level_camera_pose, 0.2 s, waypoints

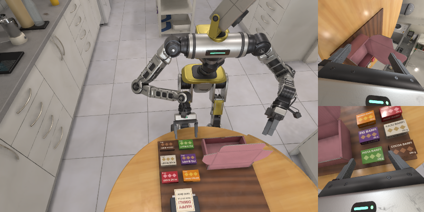R 117 876 500, 5 74 -67, -100 0 -6, 96. L 492 781 455, -44 57 -69, -31 -82 -48, 110. Base. Camera 1702, -3 78 63, 100 3 0
R529719375505574433400500494096 L623695364456557431469418452110 B500500500

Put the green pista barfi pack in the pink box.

R529724373 L623695364456557431470418451110
